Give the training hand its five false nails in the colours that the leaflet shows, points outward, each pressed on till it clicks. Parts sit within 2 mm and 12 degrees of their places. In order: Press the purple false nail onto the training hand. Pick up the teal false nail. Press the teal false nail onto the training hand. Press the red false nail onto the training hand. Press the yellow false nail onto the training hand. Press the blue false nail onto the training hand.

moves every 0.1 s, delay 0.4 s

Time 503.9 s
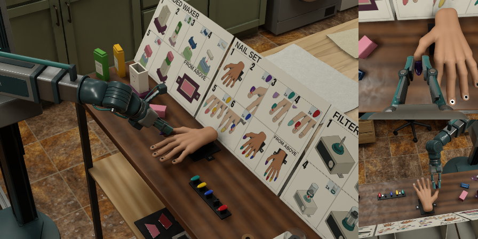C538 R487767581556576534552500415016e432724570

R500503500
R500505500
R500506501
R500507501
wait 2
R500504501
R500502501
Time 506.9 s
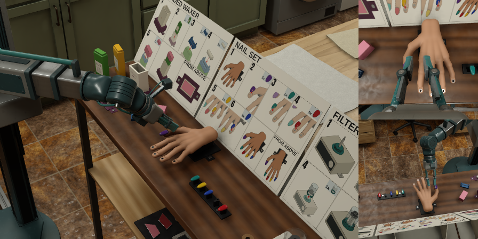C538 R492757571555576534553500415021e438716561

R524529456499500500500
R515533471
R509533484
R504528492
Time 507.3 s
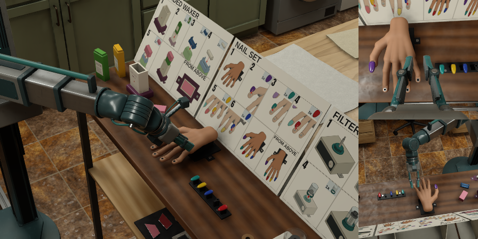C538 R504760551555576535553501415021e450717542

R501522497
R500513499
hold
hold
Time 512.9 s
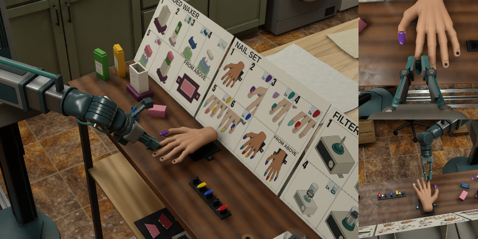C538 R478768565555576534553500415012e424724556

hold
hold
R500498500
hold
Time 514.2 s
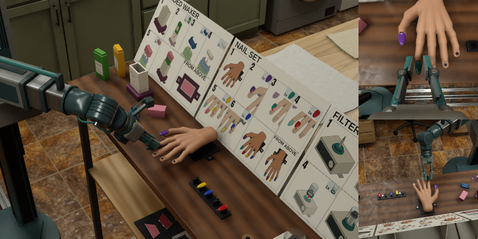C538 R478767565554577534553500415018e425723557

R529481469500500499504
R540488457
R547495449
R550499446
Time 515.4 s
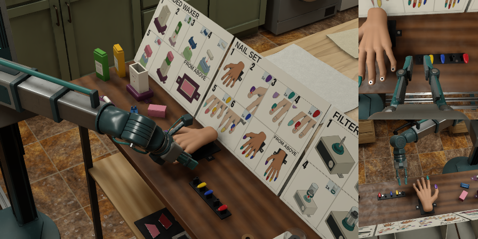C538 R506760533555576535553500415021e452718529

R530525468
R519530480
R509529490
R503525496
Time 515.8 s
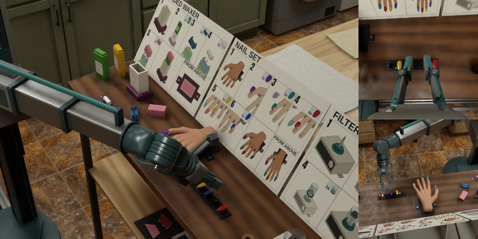C538 R522763516555576535553500415021e468719512

R501516499
R500509500
hold
hold
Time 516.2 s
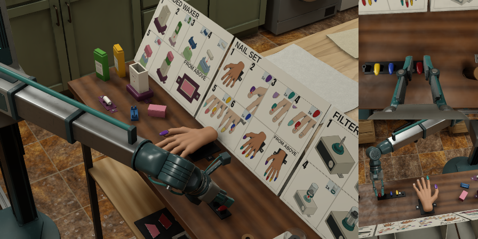C538 R528772510555576535553500415021e476727504

hold
hold
hold
hold
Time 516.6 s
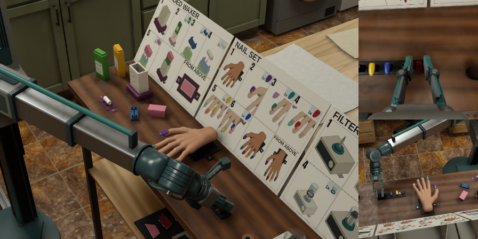C538 R528775509556576535553500415021e476730504

R500500500500500500479
hold
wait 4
R500497500
R500490500
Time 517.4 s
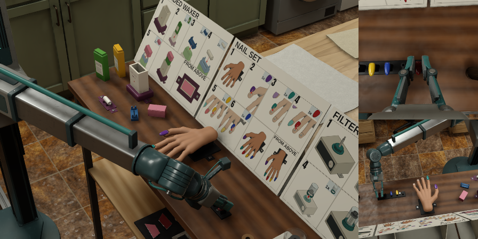C538 R528775509556576535553500415014e476730504

R499479501
R497468503
R488463510
R476464520
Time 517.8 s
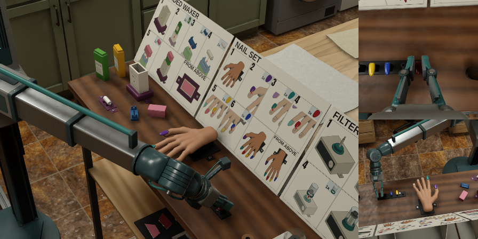C538 R528774509556576535553500415014e476730504

R463473531
R454484539
R449493543
R448498545
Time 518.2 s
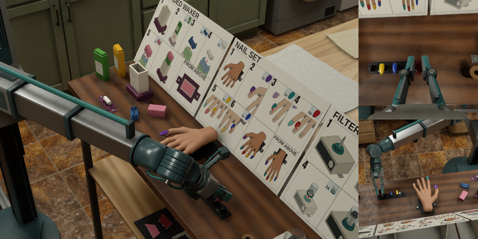C538 R526765511556576534553500415014e475723505

R447499545
R447500545
R447500544
R447501544
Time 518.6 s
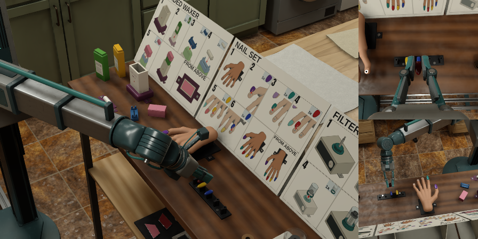C538 R513760523556576534553500415014e462717515

R448503543
R451505542
R456507537
R464507530
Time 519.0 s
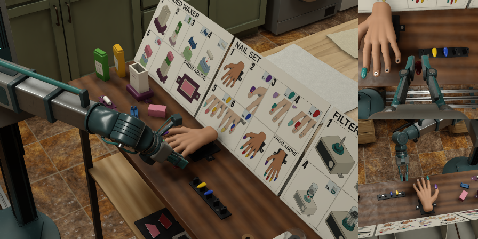C538 R496760537556576534553500415014e445718529

R475506521
R486504512
hold
hold
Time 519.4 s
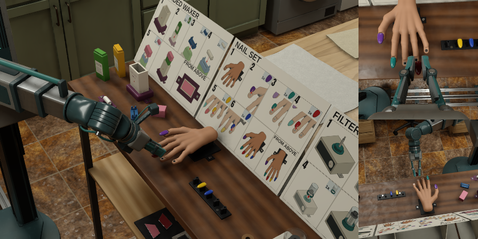C538 R481761550556576534553500415014e430719542

hold
hold
hold
hold
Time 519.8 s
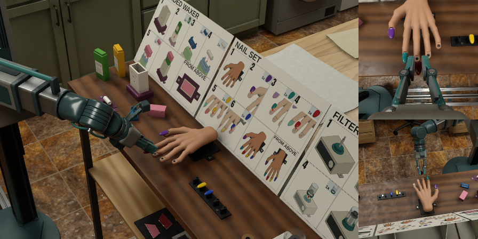C538 R476762554556576535553500415014e423720547

R506505506
R511510510
R511513511
R507513507
R503511503
R501509500
R500507500
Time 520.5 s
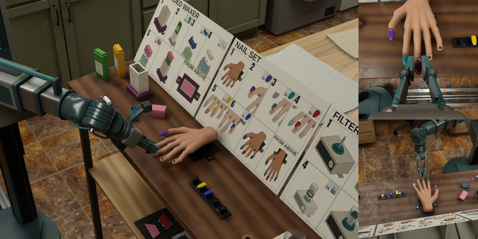C538 R478764556556576535553500415014e425721548

hold
hold
hold
R500504500
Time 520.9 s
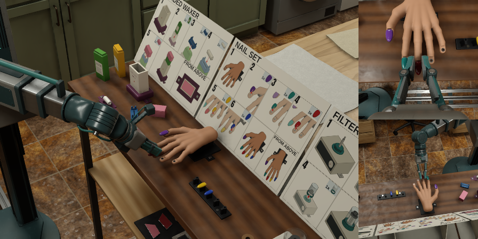C538 R480768557556576535553500415014e426724549

R500505500
R500507500
R500508500
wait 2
R500504500
R500502500
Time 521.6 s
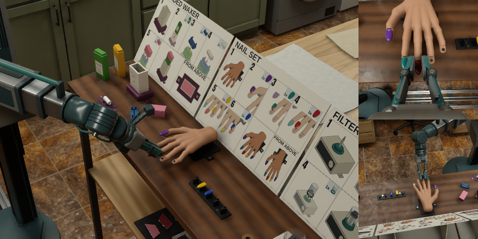C538 R479768557556575535553500415014e426725549

R500500500
R500499500
R500498500
hold
hold
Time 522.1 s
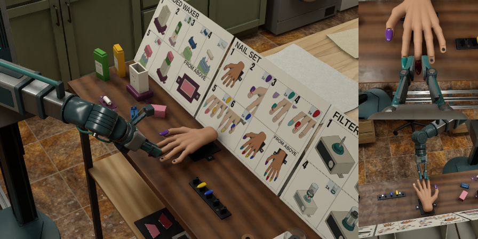C538 R479768557556575535553500415014e426725549

R500498500500500500510
R500498500500500500505
hold
hold
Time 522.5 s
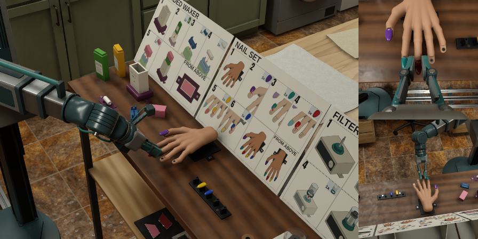C538 R479768557555576535553500415014e426724549

R500500500
R500493500
R502485498
R510479492
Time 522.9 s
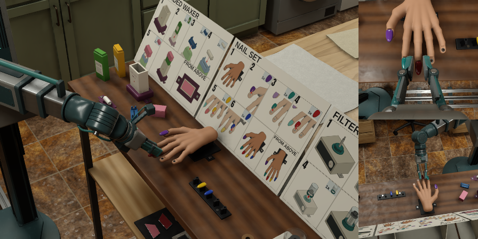C538 R480767557555576535553500415019e426724549

R522478484500500500503
R536484474
R546492467
R553498462
R555502461
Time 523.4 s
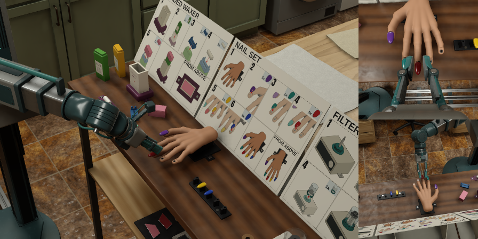C538 R480764556555576535553500415019e427721549

R555506461
R553510462
R545518467
R535526474
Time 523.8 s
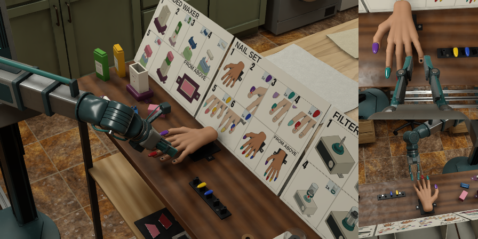C538 R492760547555576535553500415022e439718540

R522530484
R512530491
R504526497
R501519499499500501500
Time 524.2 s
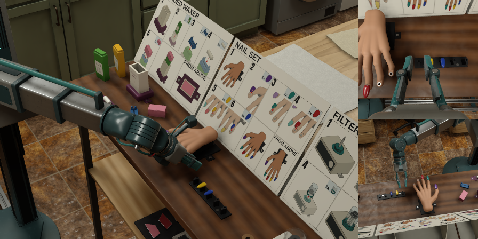C538 R509763535555576535553500415022e456720528

R500512500
hold
hold
hold
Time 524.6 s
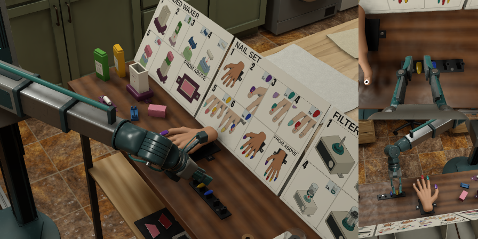C538 R515772531555576535553500415022e462728524

hold
hold
hold
R500500500500500500478
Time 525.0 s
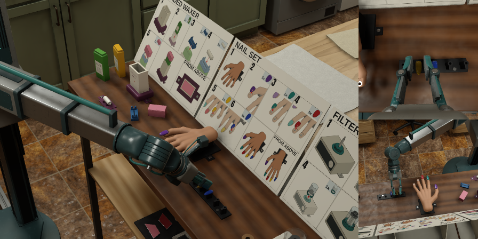C538 R515775531555576534553500415022e462730524

hold
hold
hold
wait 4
R500496500
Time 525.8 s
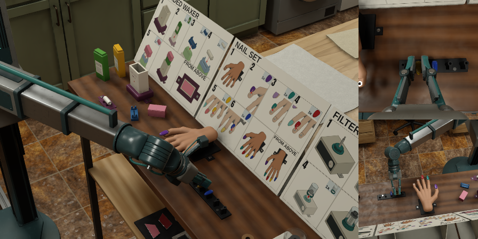C538 R515775531555576534553500415012e462730524

R500489500
R499478500
R496466502
R485462507
R470464516
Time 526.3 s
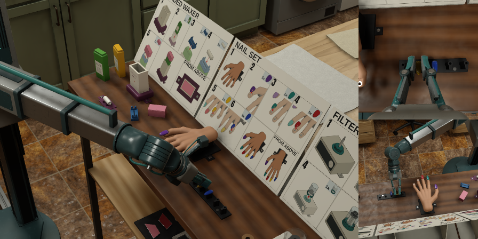C538 R515775531555576534553500415012e462730524

R454475524
R444486530
R440497532
R442504531
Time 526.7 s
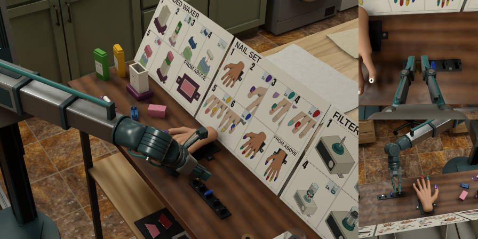C538 R514766531555576534553500415012e461723525

R448507527
R458508522
R470507516500500500500
hold
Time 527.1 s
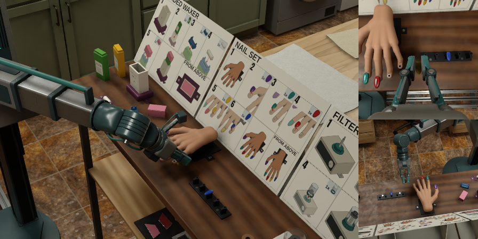C538 R498760540555576534553500415012e446717533

R492502505
hold
hold
R500500500
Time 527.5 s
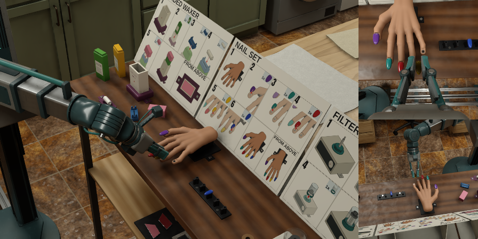C538 R484762548555576534553500415012e431719541

hold
hold
R506505505
R511510510
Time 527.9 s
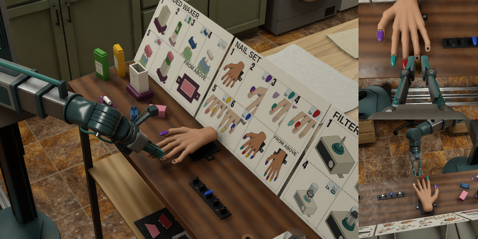C538 R482763549555576534553500415012e429720542

R512513511
R508513507
R503511503
R500510501
R500507500
hold
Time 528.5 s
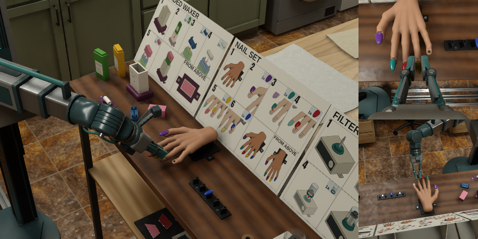C538 R484765551555576534553500415012e432722544

hold
R500504500
R500505500
R500507500
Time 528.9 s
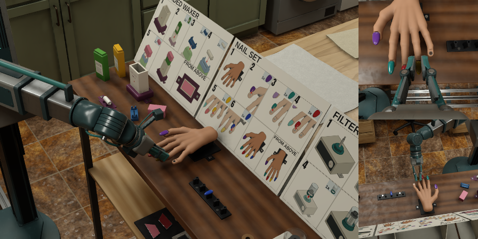C538 R485768552555576534553500415012e432724545

R500508500
hold
hold
R500505500
R500502500
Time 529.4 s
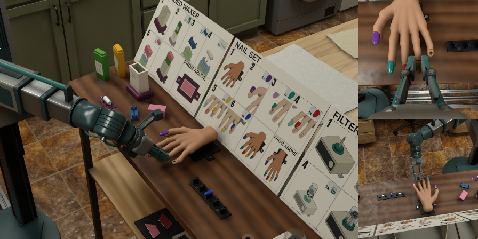C538 R485768552556576534553500415012e432725545

R500500500
R500499500
R500498500
hold
hold
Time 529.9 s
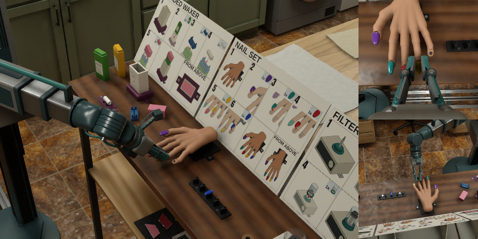C538 R485768552556576534553500415012e432725545

R500498500501500500510
R500498500501500500506
hold
R499500499500500500500
R500500499
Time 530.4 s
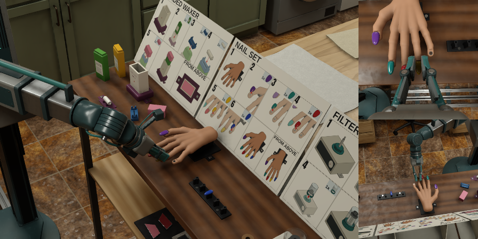C538 R485768552555576534553500415012e432724545

R500493500
R502485499
R510478492
R521477483500500500503
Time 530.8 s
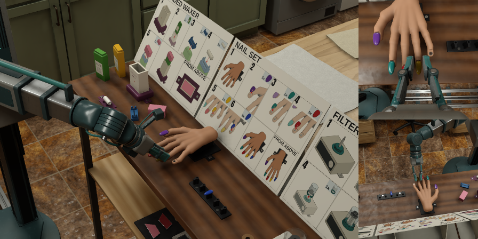C538 R485768552555576535553501415018e432724545

R534482472
R545491464
R551498460500500499500
R553502457
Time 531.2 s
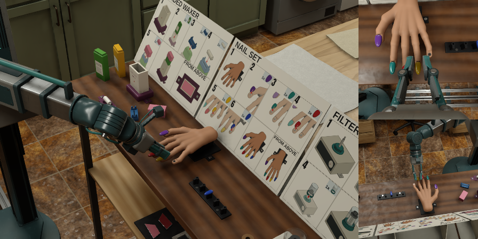C538 R486764551555576534553500415018e433721544

R553506457
R551510458
R544518465
R535526472
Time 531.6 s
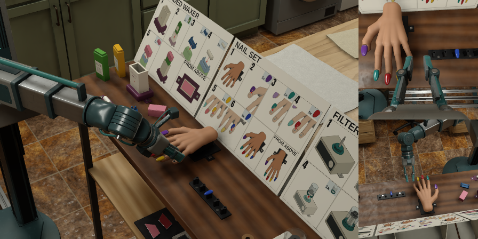C538 R498760541555576534553500415021e445718535

R522530483
R512530490
R505526496
R501519499
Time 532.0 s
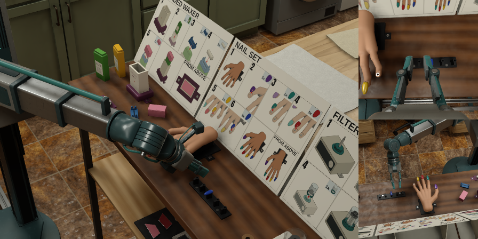C538 R513763528555576535553500415021e461720522

R500512500
hold
hold
R500500500501500500500
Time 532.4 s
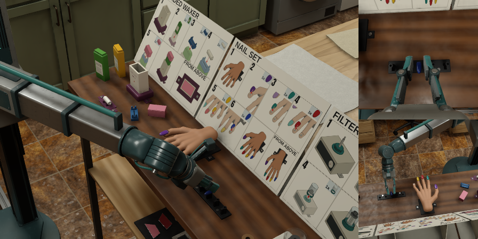C538 R519772524555576535553500415021e466728517

hold
hold
R500500500500500500500
hold
